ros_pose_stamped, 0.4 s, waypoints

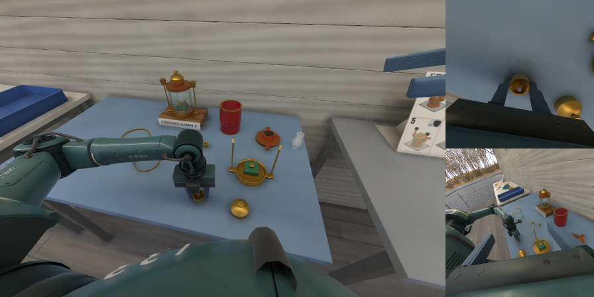R 386 -175 410, 22 93 -31, 97 -25 -7, 110. L 355 153 26, -1 0 -100, 22 -97 0, 40. Base. Head 13 44. Camera 109 18 488, 70 16 -70, 22 -98 0
right_pose: {position: {x: 0.3861, y: -0.1750, z: 0.4099}, orientation: {x: -0.651, y: -0.480, z: -0.447, w: 0.382}}
right_gripper: {position: 0.1100}
left_pose: {position: {x: 0.3545, y: 0.1526, z: 0.0256}, orientation: {x: 0.994, y: 0.112, z: -0.005, w: 0.000}}
left_gripper: {position: 0.0397}
base: {forward: 0.0000, left: 0.0000, turn_left: 0.000}
head: {pan: 0.223, tilt: 0.769}

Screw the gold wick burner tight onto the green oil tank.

right_pose: {position: {x: 0.3861, y: -0.1749, z: 0.4099}, orientation: {x: -0.651, y: -0.480, z: -0.447, w: 0.382}}
left_pose: {position: {x: 0.3546, y: 0.1522, z: 0.0321}, orientation: {x: 0.994, y: 0.112, z: -0.006, w: 0.001}}
left_gripper: {position: 0.0336}
base: {forward: -0.0002, left: 0.0000, turn_left: 0.000}
